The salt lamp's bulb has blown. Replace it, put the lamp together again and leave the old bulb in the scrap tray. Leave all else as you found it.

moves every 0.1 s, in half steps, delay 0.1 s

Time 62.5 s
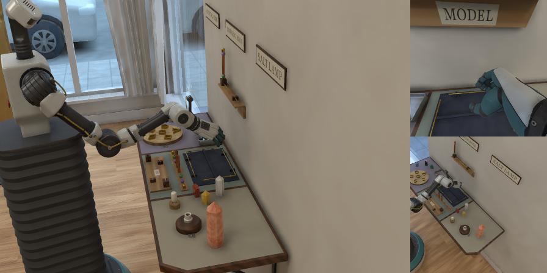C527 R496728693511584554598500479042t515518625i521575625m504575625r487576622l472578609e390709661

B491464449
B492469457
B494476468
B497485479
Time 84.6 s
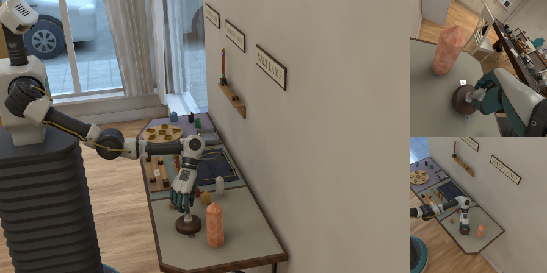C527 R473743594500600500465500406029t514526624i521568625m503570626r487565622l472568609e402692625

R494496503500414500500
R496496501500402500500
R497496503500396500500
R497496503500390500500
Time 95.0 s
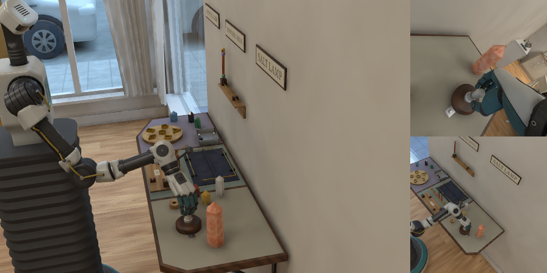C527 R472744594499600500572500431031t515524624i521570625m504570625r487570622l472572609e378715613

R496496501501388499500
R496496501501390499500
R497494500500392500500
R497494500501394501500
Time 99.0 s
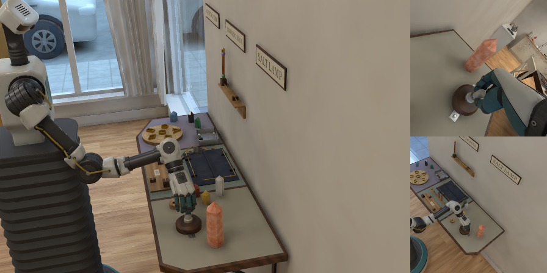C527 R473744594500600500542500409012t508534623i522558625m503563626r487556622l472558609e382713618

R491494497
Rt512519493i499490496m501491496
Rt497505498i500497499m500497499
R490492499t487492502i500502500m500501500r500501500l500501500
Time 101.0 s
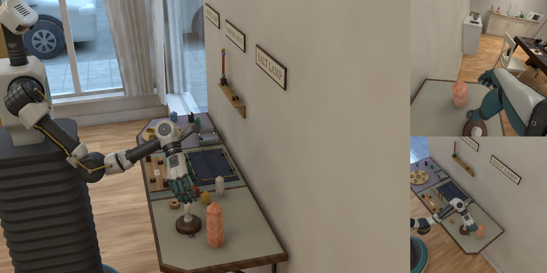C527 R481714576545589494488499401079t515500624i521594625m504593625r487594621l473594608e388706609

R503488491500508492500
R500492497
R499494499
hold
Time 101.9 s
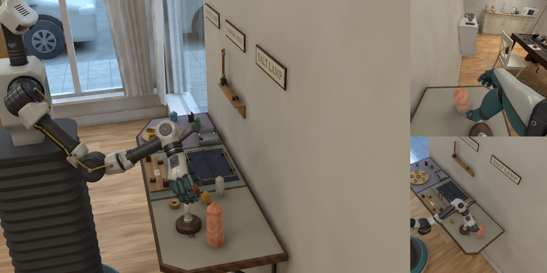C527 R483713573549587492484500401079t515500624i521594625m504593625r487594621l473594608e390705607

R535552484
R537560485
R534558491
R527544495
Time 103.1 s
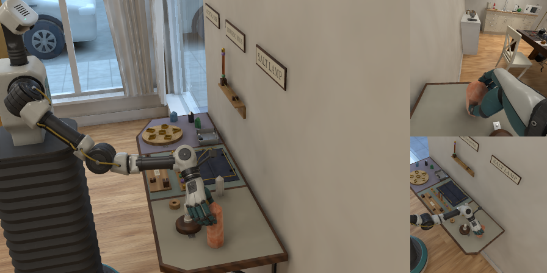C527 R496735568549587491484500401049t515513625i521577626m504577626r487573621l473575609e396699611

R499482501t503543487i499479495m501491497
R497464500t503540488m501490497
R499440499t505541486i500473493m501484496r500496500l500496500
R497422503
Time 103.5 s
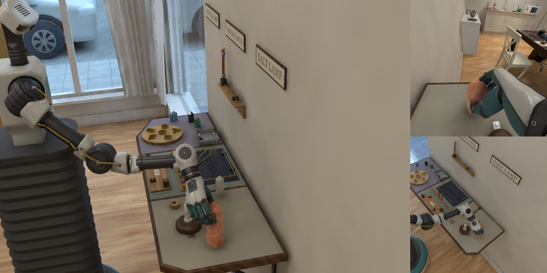C527 R496733569549587492484500401046t513518624i521578626m504579626r487574621l473576609e397699611

R496398504l500496500
R492386506
R480390517
R465404533
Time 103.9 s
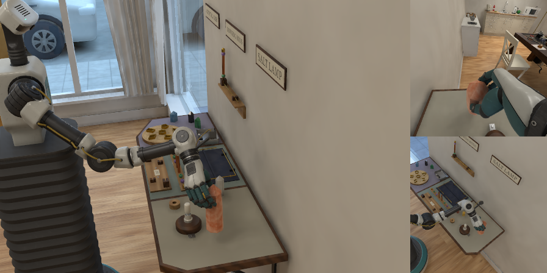C527 R496715569549587492484500401046t514518624i522578626m504579626r487570621l473572609e399696610

R447436552
R434464565t507541486
R429484573
R430492572
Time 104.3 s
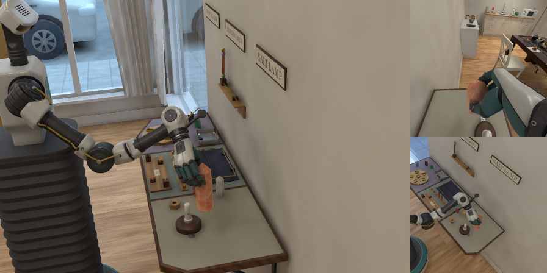C527 R486701578549587492484500401046t514518624i522578626m505579626r487570621l473571609e396699613

R437500565
R448506553
R467514534
R483520517
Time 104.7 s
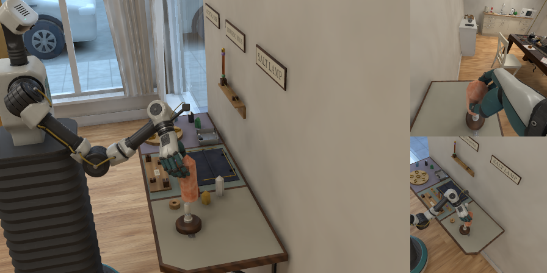C527 R473701591549586491484500401046t515517624i522578626m504579626r487570621l473571609e389707620

R493512504
R494504503
hold
hold
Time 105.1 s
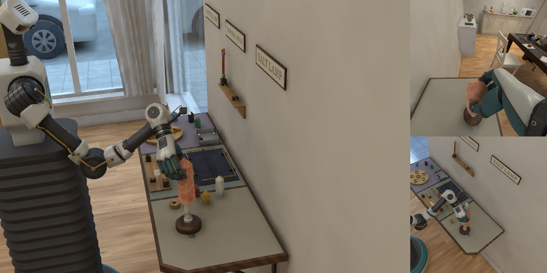C527 R471706593549587492484500401046t515517624i522578626m504578626r487570621l473571609e386710622

hold
R497506503
R497520503
R497536503
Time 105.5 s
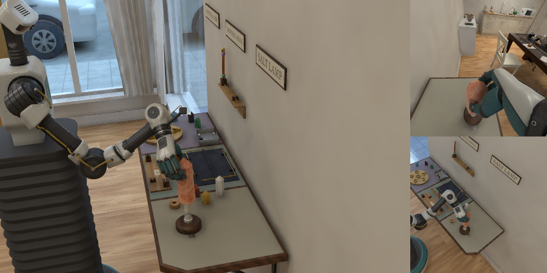C527 R471706593549587492484500401046t515517625i522578626m504578626r487570621l473571609e386710622

R497546503
R496552501
R496550501
R497542503
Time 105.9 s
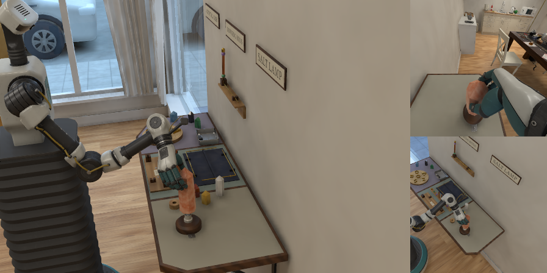C527 R472717594549587492484500401046t515517625i522578626m504578626r487570621l473571609e381714622

R497534503
R494524503
R496518501t505532491i499479496m500488497
R497508503t502511498i499493499m500496499
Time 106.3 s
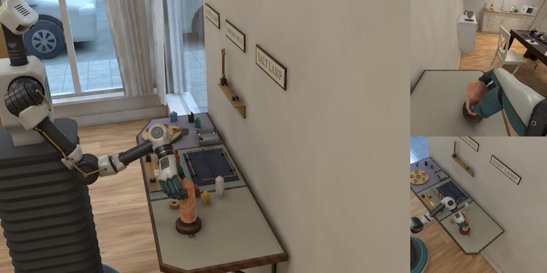C527 R472726594549587492484500401046t515517625i522578626m504578626r487570621l473571609e378716621

R497500503t500499500i500501500m500501500r500501500l500501500
Rt499497500i500503500m500503500r500504500l500504500
Rt500496500i501505500m500505500r500506500l500506500
Rt500483499i500516499m500516499r500518500l500517500
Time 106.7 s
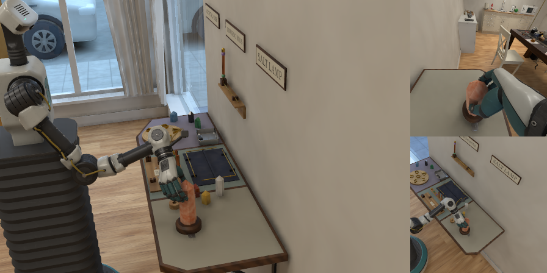C527 R471728594549587491484500401051t516515625i521580626m504580626r487571621l473573609e377716621

Rt500483499i500515499r500517501l500518498
R497498500t500489500i499508500m500508500r500516500
Rm500501500l500506498
R497498500t500501500l500502500
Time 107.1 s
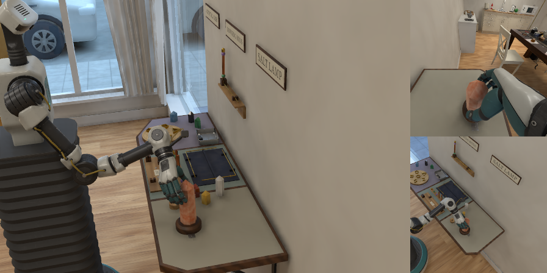C527 R471728594549587492484500401081t515499624i521595625m504595625r487590622l473591608e377716621

Rm500499500
Rl500501500
hold
hold
R492488503
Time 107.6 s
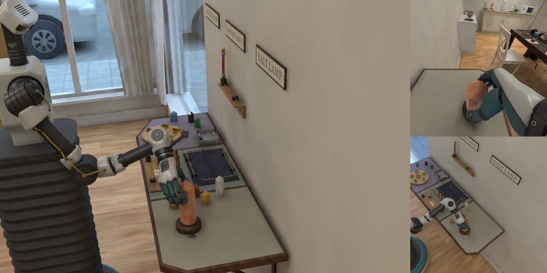C527 R471728593549587492484500401079t515500624i521593626m504594626r487593622l472594607e377716621

R483476503
R473460505
R465448508500500497500
R451442511500500494500
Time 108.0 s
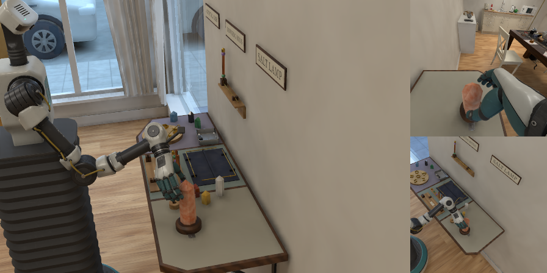C527 R468723594549586492484500401079t515500624i521593626m504593626r487593622l472595607e376717621

R439438514500500492500
R431438514498500490500
R428438514497500489500
R435446512497500489500
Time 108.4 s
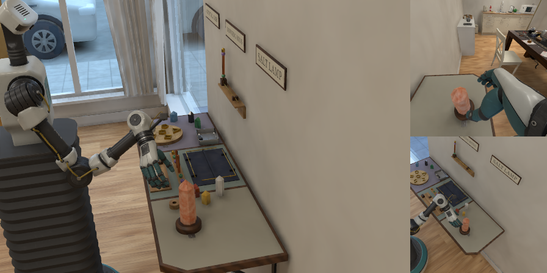C527 R455710596555583491484500401079t515500624i521593626m504593626r487593622l472595607e371720623

R445454511498502490500
R462466508498502493500
R476478505
R487488504499500499500
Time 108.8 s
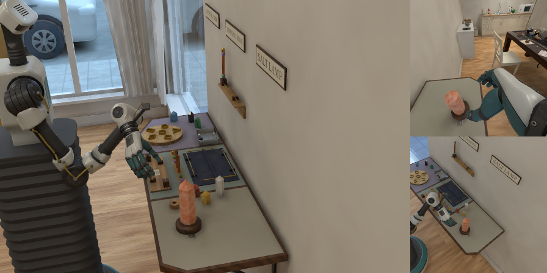C527 R445702598560579490483500401079t515500624i521593626m504593626r487593622l472595607e366722627

hold
R497496503
hold
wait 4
R500496506
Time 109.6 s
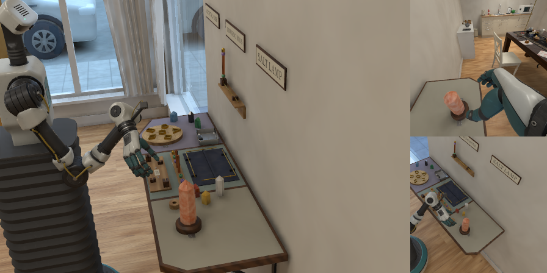C527 R444701598561579489483500401079t515500624i521593626m504593626r487593622l472595607e366722627

hold
hold
hold
hold
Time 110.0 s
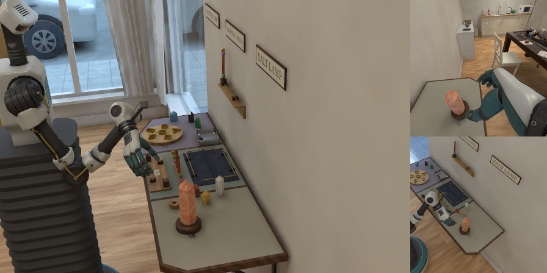C527 R444701598561579489483500401079t515500624i521593626m504593626r487593622l472595607e366722628

hold
hold
hold
hold
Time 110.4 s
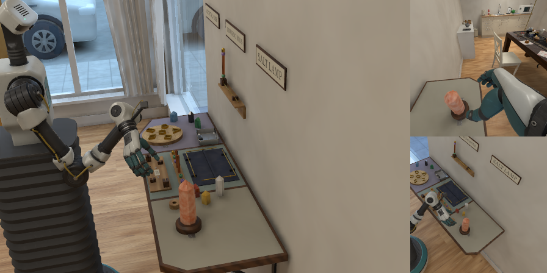C527 R444701598561579489483500401079t515500624i521593626m504593626r487593622l472595607e366722628

hold
hold
hold
hold
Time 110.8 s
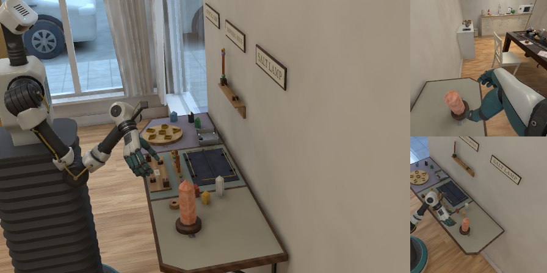C527 R444701598561579489483500401079t515500624i521593626m504593626r487593622l472595607e366722628

done
